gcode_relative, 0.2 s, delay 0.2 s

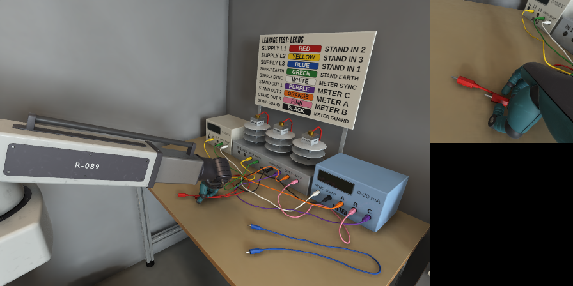R 615 -14 -3, -26 27 -93, 82 57 -6, 5, tips 18 30 104, 18 65 104, 6 36 87, -9 31 78, -18 33 70. Base. Camera 65 -572 557, 70 61 -38, 66 -75 1

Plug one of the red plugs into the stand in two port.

G91 G1 X0.0 Y0.0 Z0.0 A0.0 B0.0 C0.0 S0.0
M100 (thumb) -1.8 -7.9 3.5
M100 (index) -2.1 9.2 5.3
M100 (middle) 0.1 2.0 3.5
M100 (ring) 0.1 1.4 4.1
M100 (little) -0.7 1.1 4.3
